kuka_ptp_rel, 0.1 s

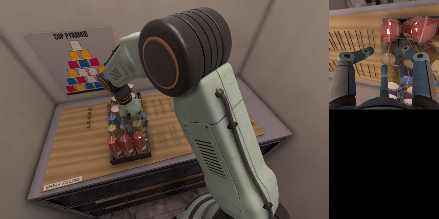R joints -18 28 98 -10 60 -22, 448 116 187, -13 -18 -97, 68 70 -22, 55, tips 0 -35 147, 31 18 146, -31 18 146. Torso joints 307. Base. Camera 41 177 737, 59 -28 -75, -43 -90 0

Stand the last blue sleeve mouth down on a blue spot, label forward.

PTP_REL {A1 0.59, A2 -1.18, A3 -0.16, A4 0.17, A5 1.27, A6 -0.38}
GRIP(54.9)
